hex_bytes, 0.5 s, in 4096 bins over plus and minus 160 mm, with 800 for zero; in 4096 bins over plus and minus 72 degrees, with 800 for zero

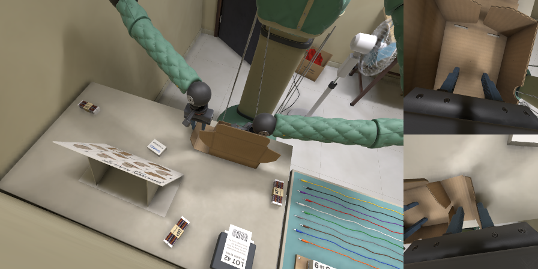R 26 767 520, 3 100 -1, -95 3 31, 32. L 197 824 470, -32 94 11, 31 0 95, 51. Base. Camera 1641, 4 84 53, 100 -5 0

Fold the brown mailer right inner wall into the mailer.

803845AC67DC7FA7FFE047FD8007FE80080080088D800800800
